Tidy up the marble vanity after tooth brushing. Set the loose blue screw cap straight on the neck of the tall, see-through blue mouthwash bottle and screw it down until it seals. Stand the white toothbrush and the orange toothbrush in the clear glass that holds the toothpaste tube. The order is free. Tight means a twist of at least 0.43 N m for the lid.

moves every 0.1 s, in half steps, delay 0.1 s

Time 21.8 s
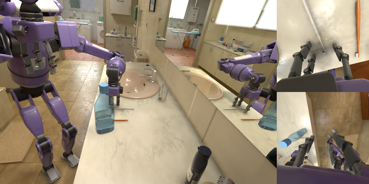C530 R413558382500600500402500518060e339499342 L470646450500600500498500400063e464588533

hold
hold
hold
hold
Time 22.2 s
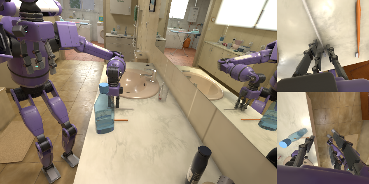C530 R413558382500600500402500518060e339499342 L470646450500600500498500400027e464588533

L500500500500500500473
hold
hold
hold
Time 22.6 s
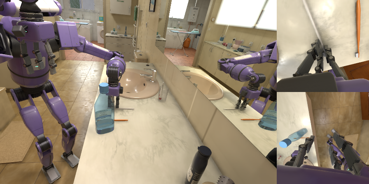C530 R413558382500600500402500518060e339499342 L470646450500600500498500400012e464588533

hold
hold
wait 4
L500486500
L500462500
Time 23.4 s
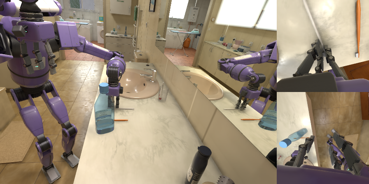C530 R413558382500600500402500518060e339499342 L470645450500600500498500400011e464588533

L515440504501512494500
L540430509508530486500
L559438514511544482500
L570456518514554477500
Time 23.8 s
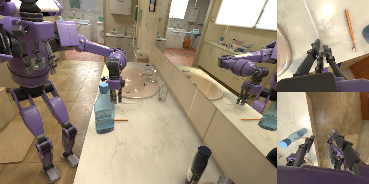C530 R413558382500600500402500518060e339499342 L475632451507600503483504402011e467581533

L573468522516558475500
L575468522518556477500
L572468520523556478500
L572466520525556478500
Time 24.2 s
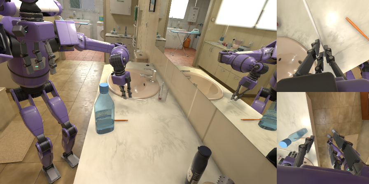C530 R413558382500600500402500518060e339499342 L493624456529595509442525423011e469569534

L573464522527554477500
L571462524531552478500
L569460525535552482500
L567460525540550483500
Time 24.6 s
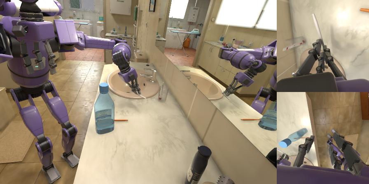C530 R413558382500600500402500518060e339499342 L507617460546588514424547455000e470563535

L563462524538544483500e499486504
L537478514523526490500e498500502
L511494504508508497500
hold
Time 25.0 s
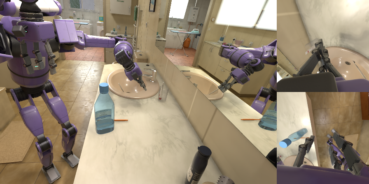C530 R413558382500600500402500518060e339499342 L518610464558580518421560487000e470559536

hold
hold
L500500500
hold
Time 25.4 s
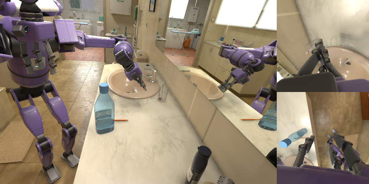C530 R413558382500600500402500518060e339499342 L518610464558579518422561487000e470559536

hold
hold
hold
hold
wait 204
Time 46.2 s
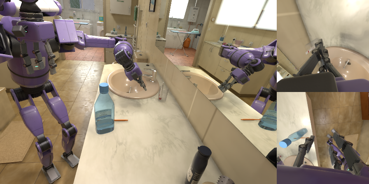C530 R413558382500600500402500518060e339499342 L518610464558579518422561487000e470559536

hold
hold
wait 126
L496506523500502502527
L488512549501502504500
